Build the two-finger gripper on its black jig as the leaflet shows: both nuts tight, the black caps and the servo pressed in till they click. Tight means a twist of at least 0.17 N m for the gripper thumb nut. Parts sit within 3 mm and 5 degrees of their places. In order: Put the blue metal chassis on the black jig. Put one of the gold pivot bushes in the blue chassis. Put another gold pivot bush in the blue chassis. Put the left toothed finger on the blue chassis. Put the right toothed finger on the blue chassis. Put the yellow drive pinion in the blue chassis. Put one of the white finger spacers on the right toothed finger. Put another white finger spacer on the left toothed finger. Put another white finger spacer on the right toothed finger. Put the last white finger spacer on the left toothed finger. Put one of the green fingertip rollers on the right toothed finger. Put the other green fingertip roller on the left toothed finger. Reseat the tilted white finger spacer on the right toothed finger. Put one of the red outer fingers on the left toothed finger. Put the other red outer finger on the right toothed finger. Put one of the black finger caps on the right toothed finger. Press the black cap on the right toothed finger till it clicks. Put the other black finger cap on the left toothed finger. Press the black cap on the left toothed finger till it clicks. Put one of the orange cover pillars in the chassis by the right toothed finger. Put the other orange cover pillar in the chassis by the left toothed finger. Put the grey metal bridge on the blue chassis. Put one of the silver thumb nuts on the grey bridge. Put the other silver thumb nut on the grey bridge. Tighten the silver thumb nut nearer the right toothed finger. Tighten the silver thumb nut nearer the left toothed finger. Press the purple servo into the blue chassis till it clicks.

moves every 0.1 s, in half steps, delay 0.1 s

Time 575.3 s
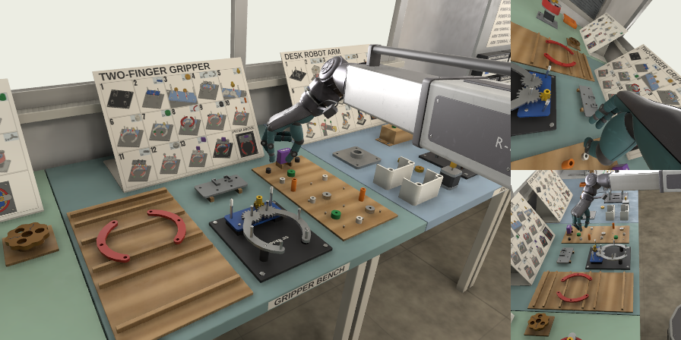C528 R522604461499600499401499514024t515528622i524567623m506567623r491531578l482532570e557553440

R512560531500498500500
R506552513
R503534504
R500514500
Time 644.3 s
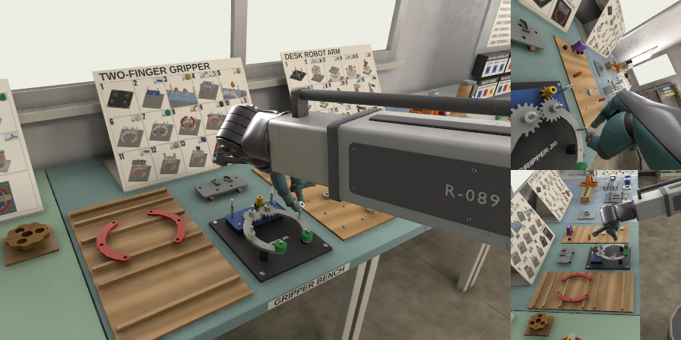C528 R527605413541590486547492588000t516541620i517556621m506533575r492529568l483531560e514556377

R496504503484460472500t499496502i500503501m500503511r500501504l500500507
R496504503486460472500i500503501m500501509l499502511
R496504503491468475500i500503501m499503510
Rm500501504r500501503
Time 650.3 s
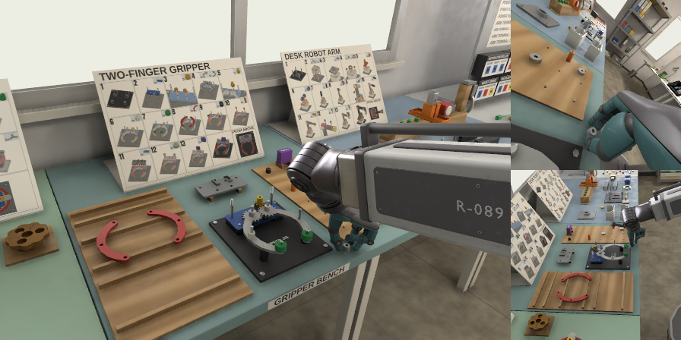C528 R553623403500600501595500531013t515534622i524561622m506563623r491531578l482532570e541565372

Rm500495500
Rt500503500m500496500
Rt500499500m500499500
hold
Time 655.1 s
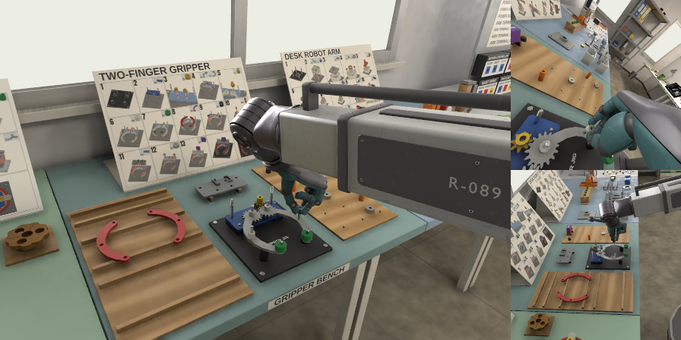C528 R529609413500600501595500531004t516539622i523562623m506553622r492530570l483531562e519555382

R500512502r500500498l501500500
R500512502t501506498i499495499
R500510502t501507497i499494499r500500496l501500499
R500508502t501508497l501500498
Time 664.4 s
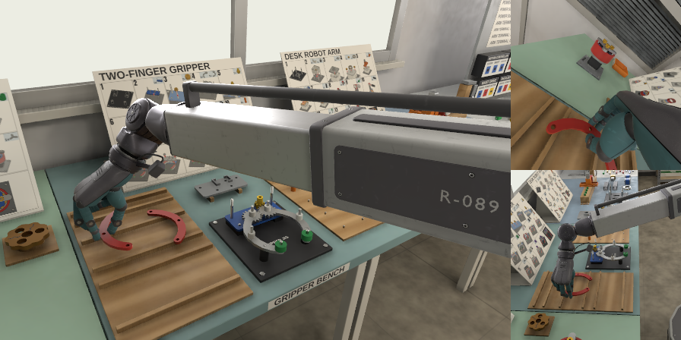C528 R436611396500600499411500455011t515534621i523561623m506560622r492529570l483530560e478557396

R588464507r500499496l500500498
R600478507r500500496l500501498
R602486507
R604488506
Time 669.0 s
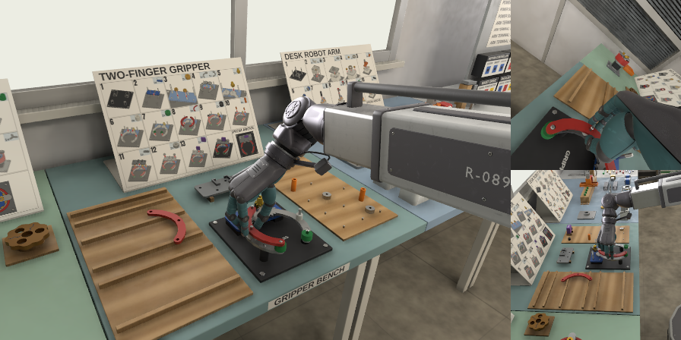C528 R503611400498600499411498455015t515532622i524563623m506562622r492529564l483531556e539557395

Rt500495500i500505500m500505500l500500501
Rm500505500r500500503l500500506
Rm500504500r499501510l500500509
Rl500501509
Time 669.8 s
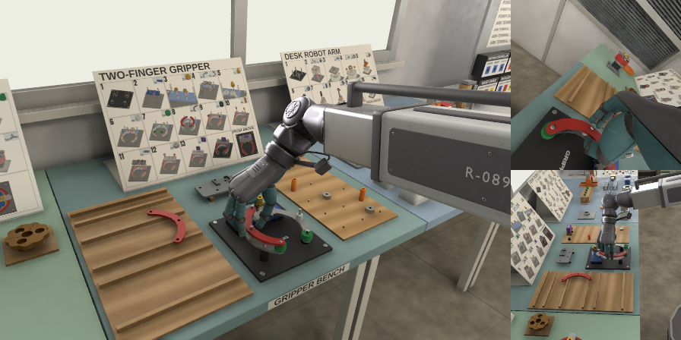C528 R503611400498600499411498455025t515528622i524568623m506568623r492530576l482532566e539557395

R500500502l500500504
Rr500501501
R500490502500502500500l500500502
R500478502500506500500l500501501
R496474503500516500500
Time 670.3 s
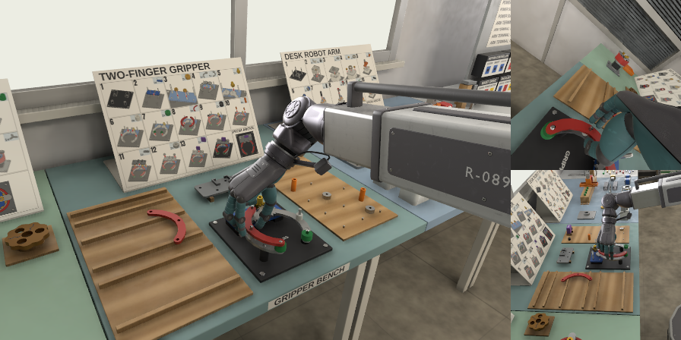C528 R503610400498600499410498456026t515527622i524568623m506568623r492532578l482532570e539555394

R489478506500532500500l500500501
R483484508500542500500
R477488511500548500500
R474492514500552500500
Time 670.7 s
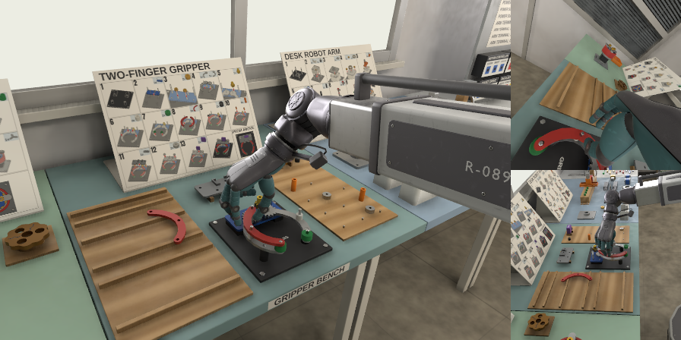C528 R500605401498600500402498480026t515527622i524568623m506568623r492532578l482532570e539551388

R472496514500554500500
R472498514500552500500
R474500514500552502500
R472500514502552502500
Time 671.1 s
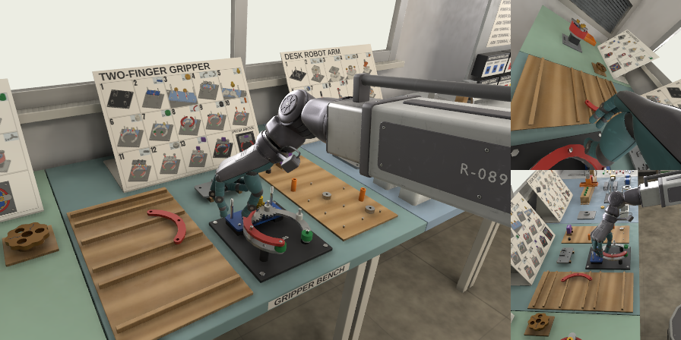C528 R494604404499600499402499521026t515527622i524568623m506568623r492532578l482532571e535551381

R472500514502552500500
R472502514500552500500
R472504514500552500500
R472504514500552500500
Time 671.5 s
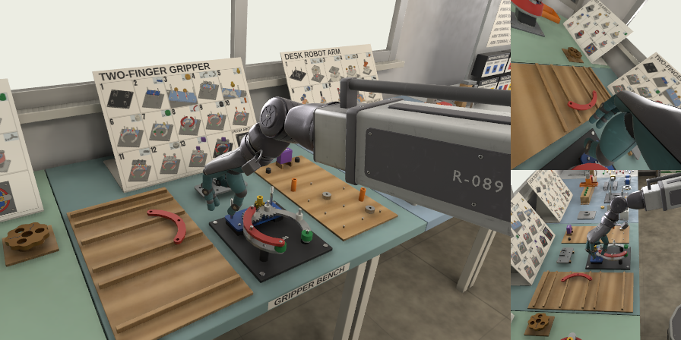C528 R487605407499600500418499558026t515527622i524568623m506568623r492532578l482532571e527551374

R472502514502552500500
R472502514502552498500
R472504514500552498500
R474504514500554500500
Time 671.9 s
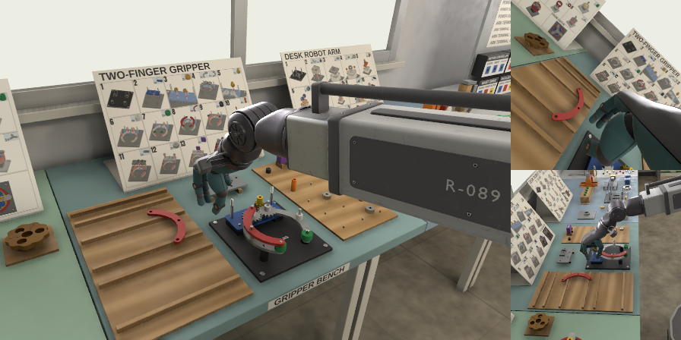C528 R481605409499600500447500585026t515527622i524568623m506568623r492532578l482532571e515551371

R474504516502554500500
R472504516502552500500
R472506516500552498500
R474508516500552498500
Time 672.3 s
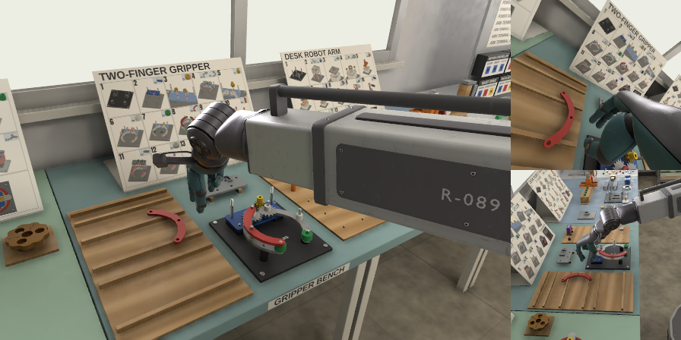C528 R475606412499600500485499599026t515527622i524568623m506568623r492532578l482532571e500552370

R474508514500552500500
R474508514500552500500
R474510514500552498500
R476514515500552498500
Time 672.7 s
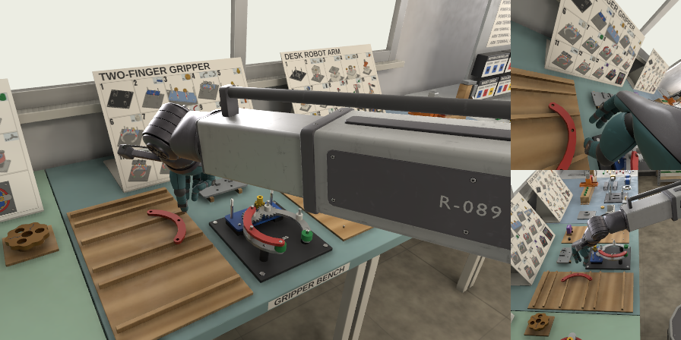C528 R469608415499600501525500597026t515527622i524568623m506568623r492532578l482532571e484555373

R478516513500552500500
R481520511500550500500
R487520510500546500500
R493520507500536500500
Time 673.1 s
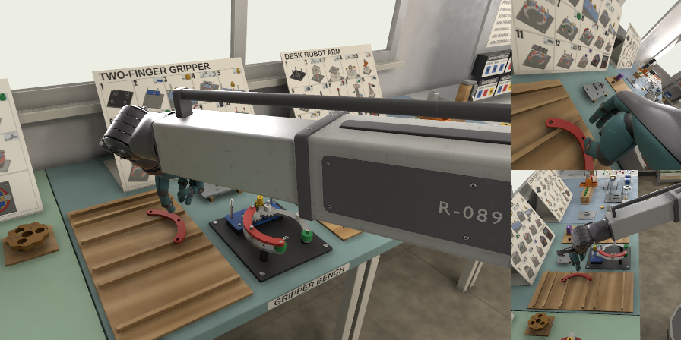C528 R464612417499600501561499580026t515527622i524568623m506568623r492532578l482532571e470558380

R498522502498524498500
R500518502498514498500
R500508502500506500500
hold
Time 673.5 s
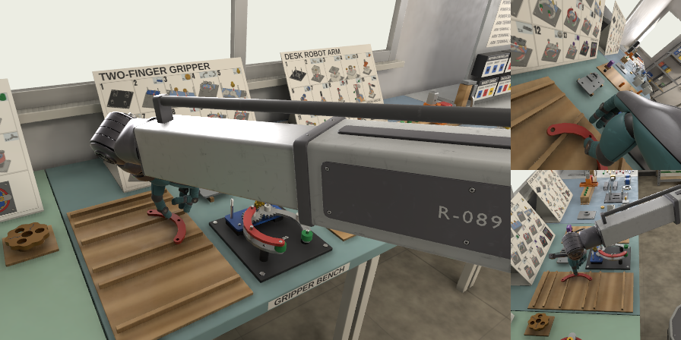C528 R464616418500600501573499568026t515527622i524568623m506568623r492532578l482532571e466562382

hold
hold
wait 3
R502510502
R502520502
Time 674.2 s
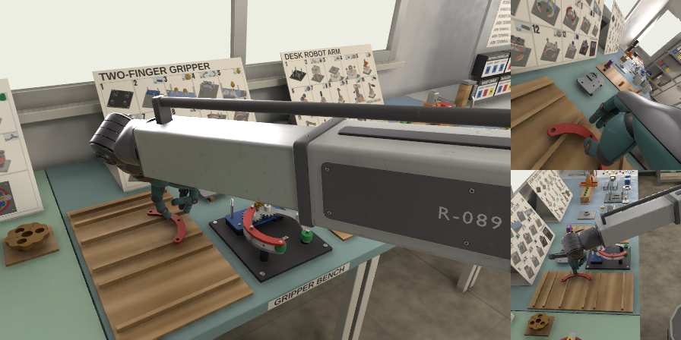C528 R464616418500600501573499568026t515527622i524568623m506568623r492532578l482532571e466562382

R502522502
R500518502
R500510502
hold
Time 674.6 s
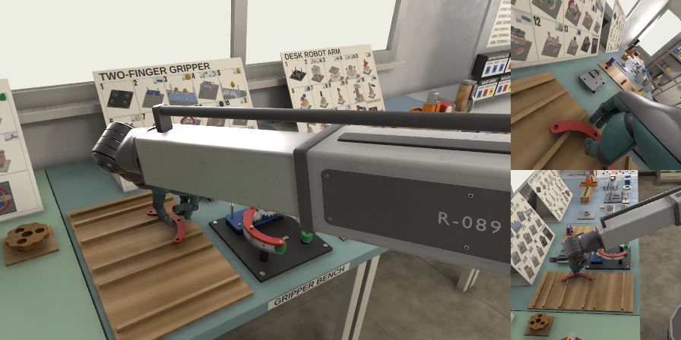C528 R464620418500600501573499568026t515527622i524568623m506568623r492532578l482532571e466566382

hold
Rt500501500i500499500m500499500
Rt500504500i500495500m500496500
hold
Rt500504500i500495499m500496500
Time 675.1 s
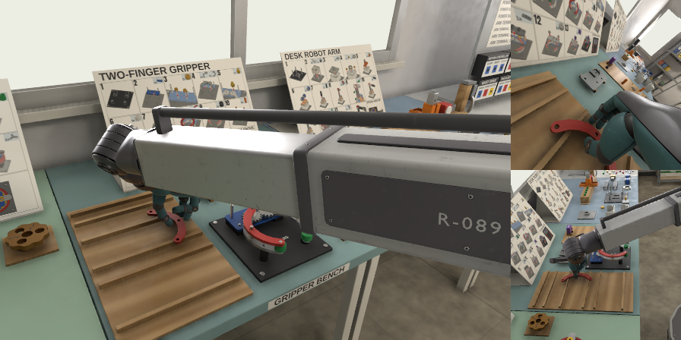C528 R464620418500600501573499568019t515530622i524564623m506565623r492532578l482532571e466566382

Rt500504500i500495499m500496500
Rm500496500
Rt500499500i500503500m500501500
Rt501504498i499501500m500500499r500499498l501500499
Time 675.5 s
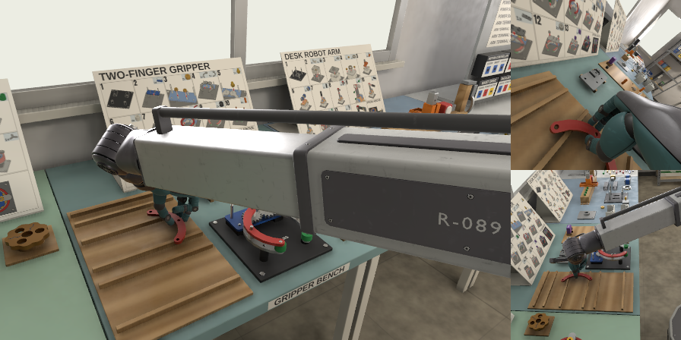C528 R464620418500600501573499568014t515532622i524562622m506562623r492532578l482532571e466566382

Rt501509497i499498500m500497499r500499496l501499497
Rt501511496i499495499m500494498l502499496
R502496500t501509497i499494499r500499496l502499496
R502482500r500499496l502499496
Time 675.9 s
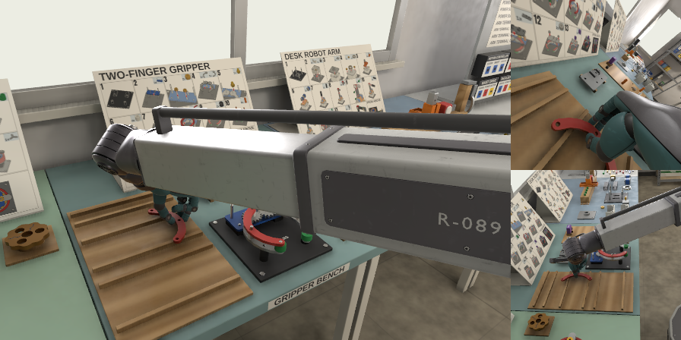C528 R464620418500600501573499568012t515535621i523562623m506562622r492531575l483531566e466566382

R502466502r500499496l501499496
R508448503t501510497i500494499m500494498r500499496l501499496
R520434501r500499496l501500497
R544434500r500499496l501500497
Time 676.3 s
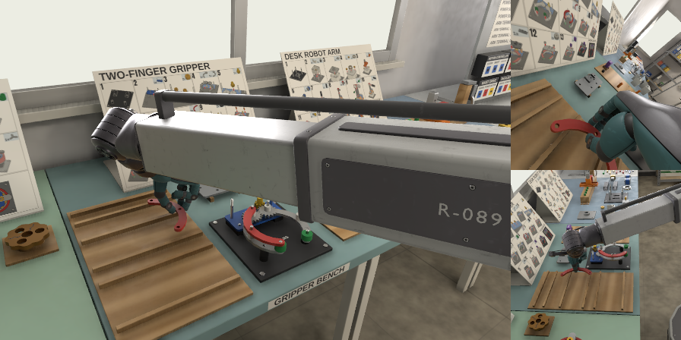C528 R466609418500600501573499568011t515534621i524561623m506561622r492529570l484530561e469556382

R566440499i499496499r500499496
R583460499r500499496l500501498
R593480498
R599492499r499500497l500501499
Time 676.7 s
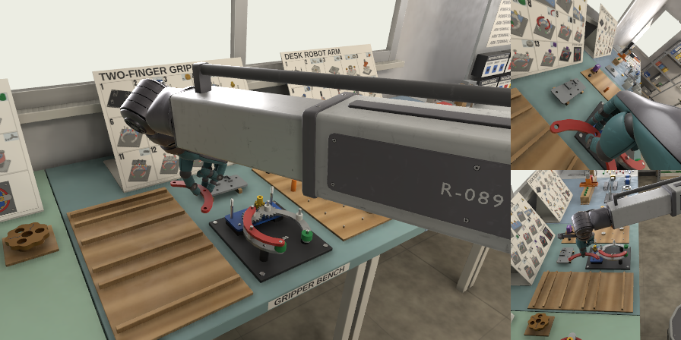C528 R483600417499600501573500568011t515534621i523561623m506561622r492528566l484530558e485548380

R599498499
R599500499
R599500499r500501497
R601502499
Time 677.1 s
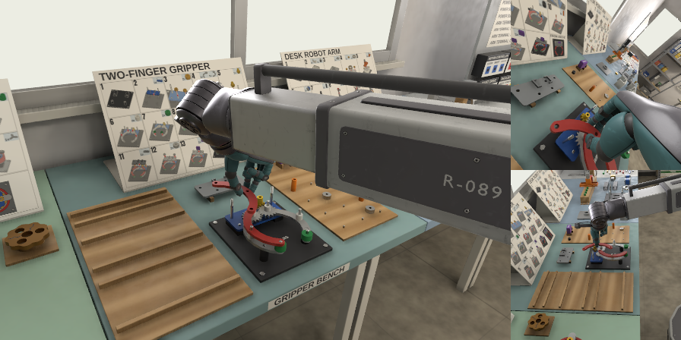C528 R505600417499600501573500568011t515534621i523561623m506561622r492528565l483531557e506547378

R597506499
R587512501
R573518500
R546526500
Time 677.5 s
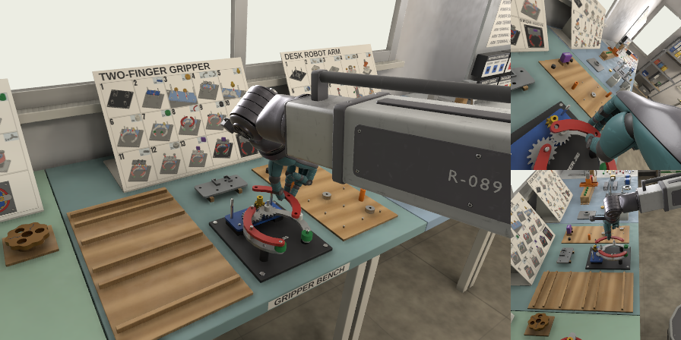C528 R525603416499600501573500568011t515534621i523561623m506561622r492529564l483531557e523549376

R524530501
R508518501
hold
hold
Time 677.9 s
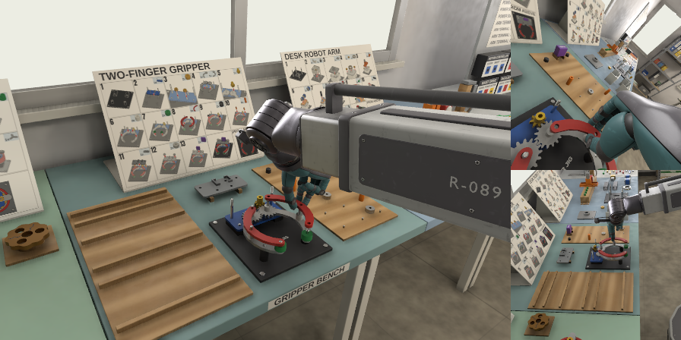C528 R528607416500600501573499568011t515534621i523561623m506561622r492529564l483531557e525552375

R500500502
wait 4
R500502502
R498504502502500498500
R500504502
R500504502500500500500
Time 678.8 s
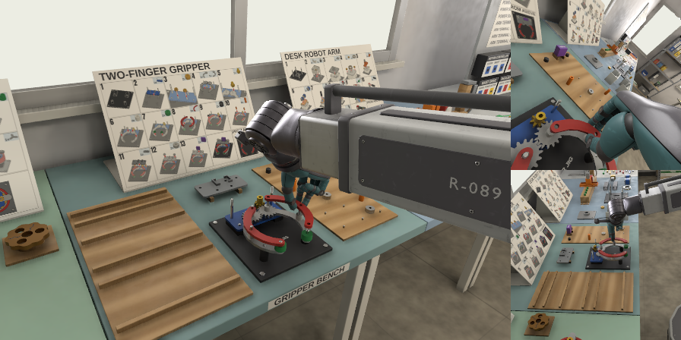C528 R527607416501600502573498568011t515534621i523561623m506561622r492529564l483531557e525553375

R500506502
R500506502
R500506502
R502506502
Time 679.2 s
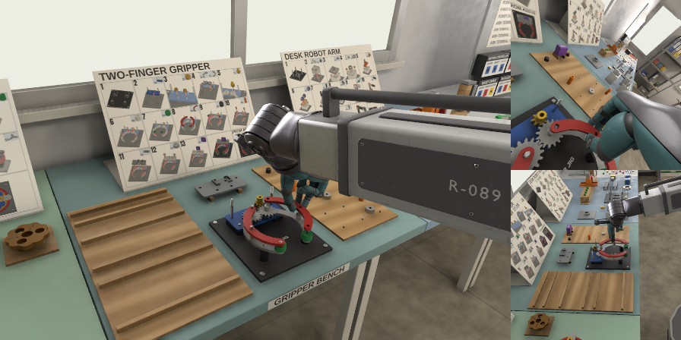C528 R527608416501600502573498568011t515534621i523561623m506561622r492529564l483531557e525554375

R502506502
R500506502
R500506502
R500506500
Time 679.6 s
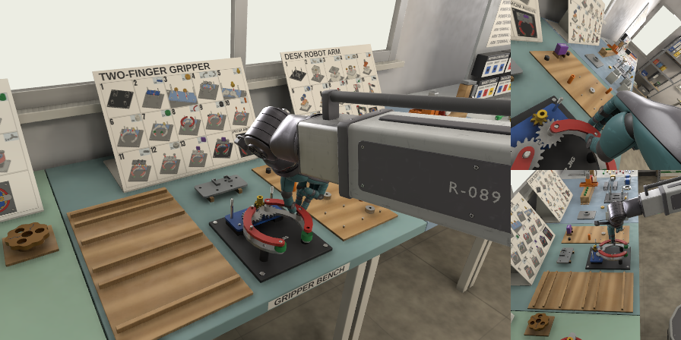C528 R528610416501600502573498568011t515534621i523561623m506561622r492529564l483531557e525555375

R500506500
hold
hold
hold
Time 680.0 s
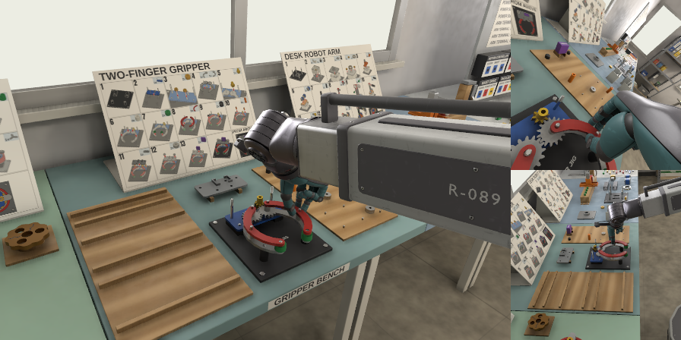C528 R528611416501600502573498568011t515534621i523561623m506561622r492529564l483531557e525556375

R500502502t500505498i500498499m500497499r500500499
Rt500501500i501500500m500501500r500500501l501500500
R500502502t500499500i500501500r499500500l499500500
Rm500501500r500500499l499500500
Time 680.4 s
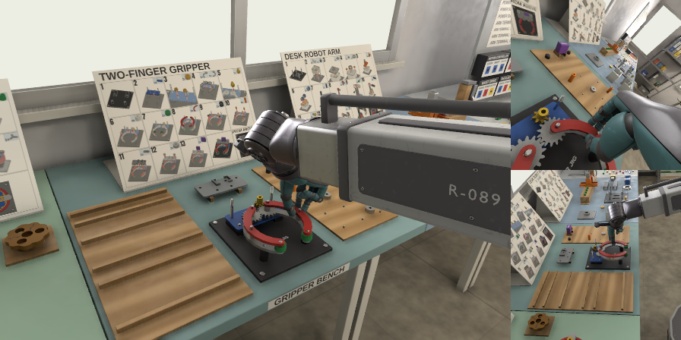C528 R528611416501600502573498568014t515533622i524562623m507562623r492529565l483531557e525556375

Rt500499500i499501500m500501500r500500499l501500500
Rt500499500i500501500m500501500l501500500
Rt500495500i500505500m500505500r500500501l501500501
R502496502i500505500r500501507l500500506
R501482504i500504500r499501506l500501510
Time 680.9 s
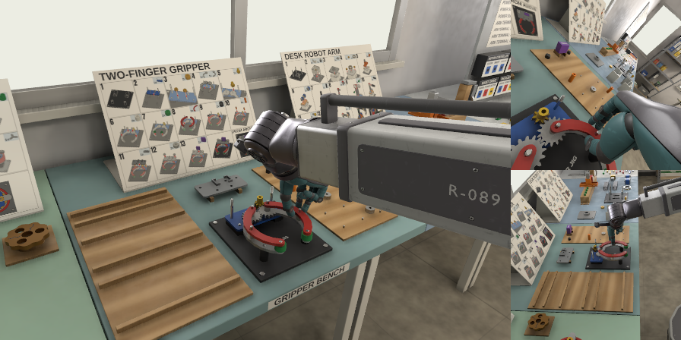C528 R528611416501600502573498568022t515529622i523566623m507567623r492529567l483531558e525556375

R502468512500496500500l500500506
R505468538500490500500r499501503l500500505
R509476565500484500500r500501503l500500505
R511490585498480500500r500501503
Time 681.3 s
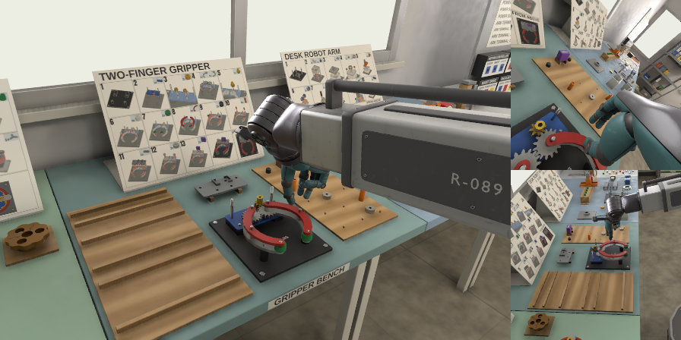C528 R528604424500600502568499573025t515528622i523568623m507568623r491530574l482531566e527551381

R511498595500478500500r500501503
R511502597500478502500l500501502
R511504599500478502500r500500502l500501502
R513506601502478500500l500501502
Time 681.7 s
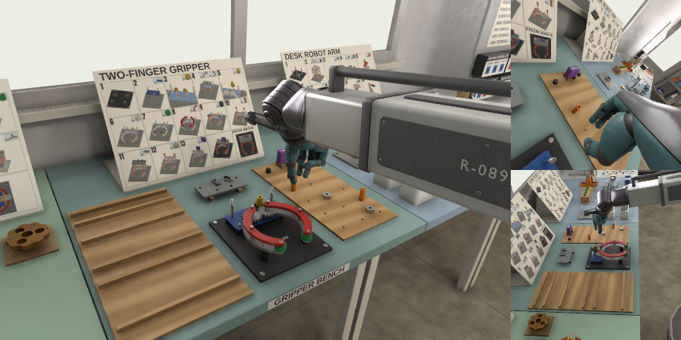C528 R531604445500600500555500584025t515528622i523568623m507568623r491531578l482531569e531551399

R513506599502476500500l500501502
R513506599502476502500
R511506599502478502500
R511506599502478502500
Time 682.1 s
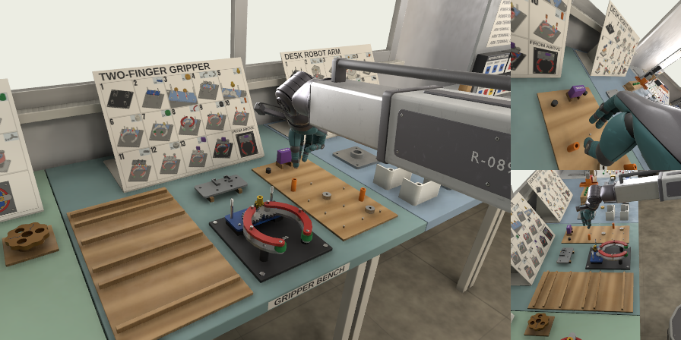C528 R533605467500600500539500592025t515528622i523568623m507568623r491531579l482532570e536552418

R513508599502478500500
R513510597500478500500
R513516595500478502500
R511526583502480502500
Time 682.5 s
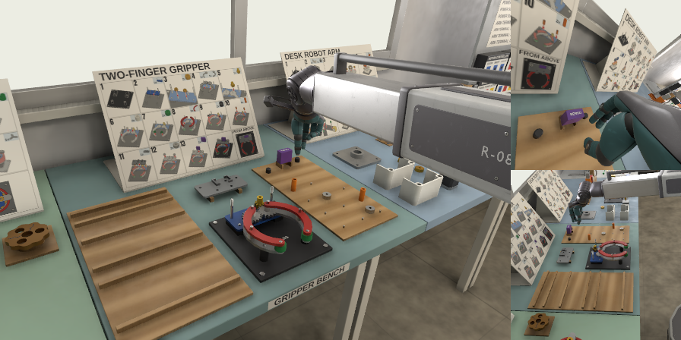C528 R536608488499600499523501597025t515528622i523568623m507568623r491531579l482532570e542554438

R509536565502482502500
R503540538502486500500
R502536518502492500500
R501522504
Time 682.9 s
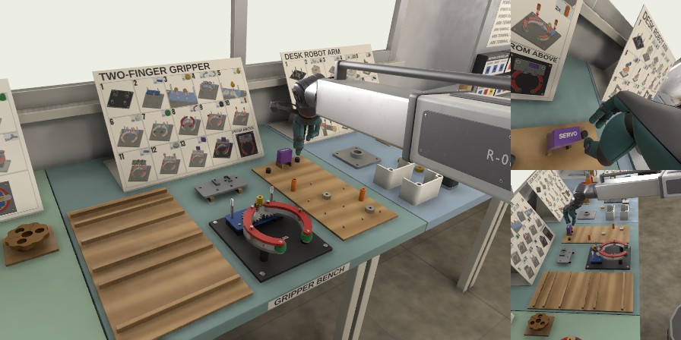C528 R537615498500600500513500599025t515528622i523568623m507568623r491531579l482532570e545561447

hold
hold
hold
hold
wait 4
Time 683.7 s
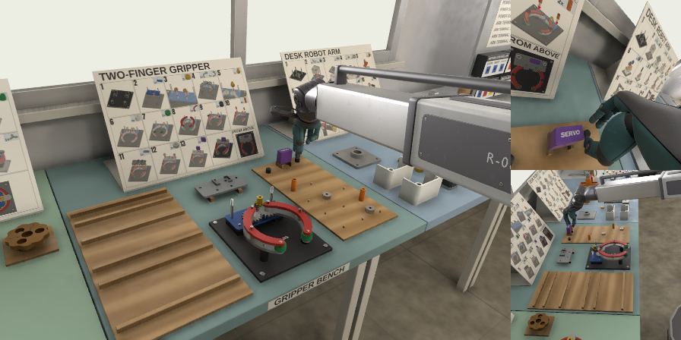C528 R537616498499600501513500599025t515528622i523568623m507568623r491531579l482532570e545562447

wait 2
R498512500
R496522499
R498522500
R500518500
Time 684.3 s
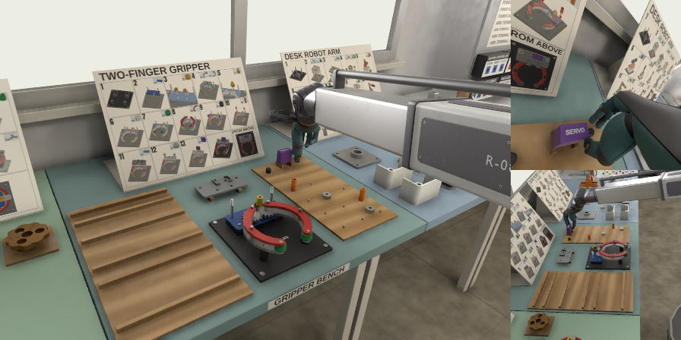C528 R536620498499600501513500599025t515528622i523568623m507568623r491531579l482532570e544566447

R500510500
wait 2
Rt500501500i500498500m500499500
Rt500504500i500494499m500495500
Rt500508500m500492500
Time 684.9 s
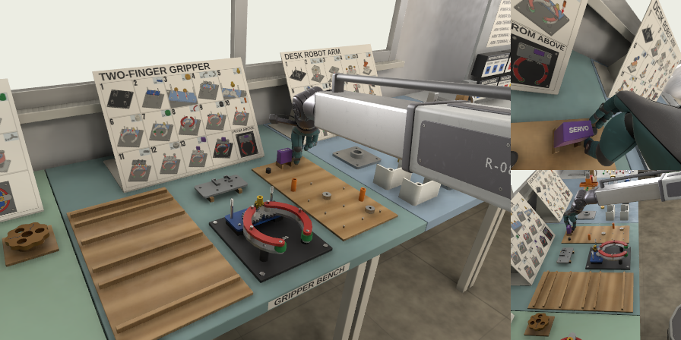C528 R536621498499600501513499599024t515528622i523567623m507567623r491531579l482532570e544567447

Rt500506500i500496499m500495500
Ri500499500m500495500
Rt500503500
Rt500498500m499500500
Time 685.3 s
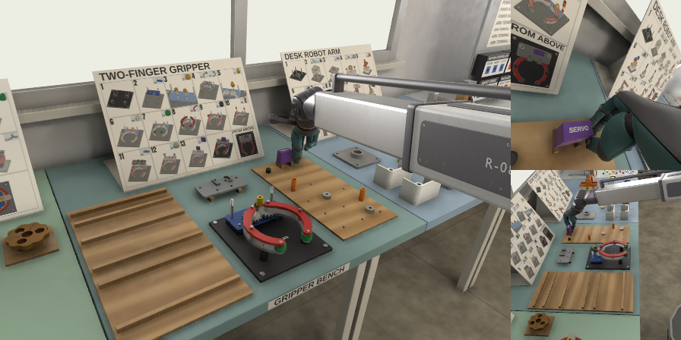C528 R536621498499600501513500599012t515534622i523562622m507560623r491531579l482532570e544567447

Ri500499500m500501500
hold
Ri500498500
hold
hold
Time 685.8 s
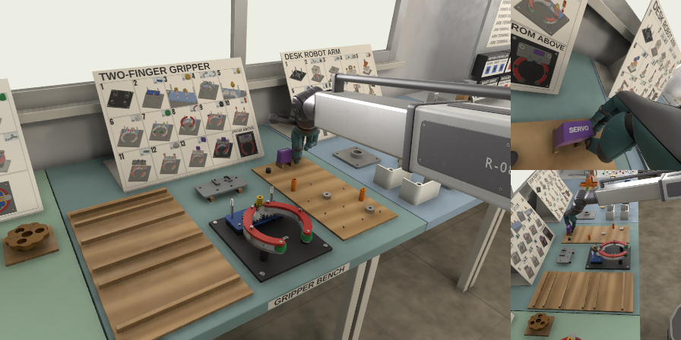C528 R536621498499600501513500599013t515532622i523560622m507561623r491531579l482532570e544567447

Ri500498500
Rt500502499i500501500m500498499
Rt501507499i500499500m499496499r500500498l501500499
Rt500503501i500498500m500497500r500500499l500500501
Rt500500501i500499500m500499500l500500501
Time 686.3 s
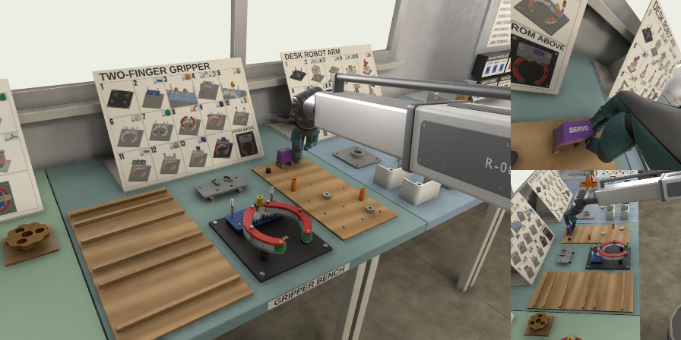C528 R536621498499600501513500599010t516535621i523559622m506559623r492531578l482532570e544567447

Rt500504498i500498499m500497498r500500498l500500499
Rt501509496i499496499m499495497r500499496l501499496
Rt501511496i499496499r500499496l502499496
R500498500t500507497r500499496l502500496
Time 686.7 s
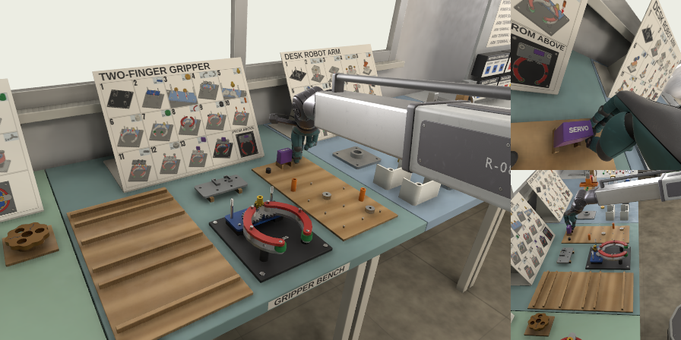C528 R536621498499600501513500599008t516536621i523558622m506559622r492531575l482531568e544567447

R500482500t499505498i500498499r500499496l502500496
R500464500500504500500r500499496l501500496
R500446498500508500500m500496499r500499496l501499496
R499432494500512500500r500499496l501499496
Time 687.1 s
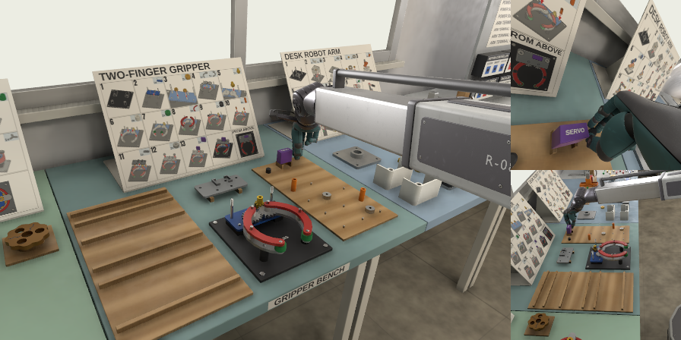C528 R536616498499600501515499599008t515535621i524557621m506559622r492530571l483531562e544560446

R498420484500518500500r500499496l500500497
R498414470498520500500t500506498r500499496
R495422448498520500500t500507498i499498500m500495498r500500496l500501498
R491438431500520500500t500508497i499497499
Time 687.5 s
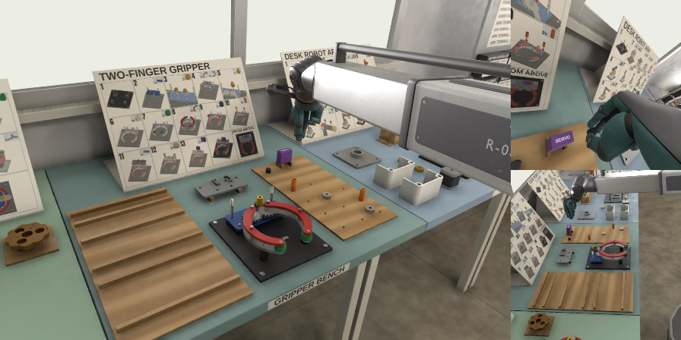C528 R536598492499600500528500596008t515536621i524557621m506559623r492528567l483531558e540545440

R491462416500520498500t500509497i499496499m500494497r500500497
R490482407498520498500r500500497
R489496403498520500500
R489502401500520500500
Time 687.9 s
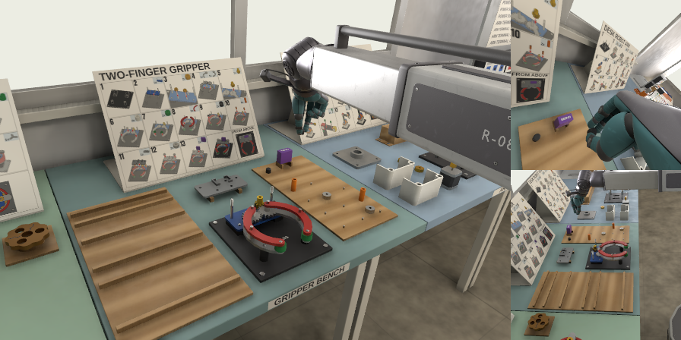C528 R534591473499600501542500591007t515536621i523557622m506559622r492529564l483531557e535540421

R491502402498522498500
R491502402498522498500
R489502403498520500500
R489504403498520500500
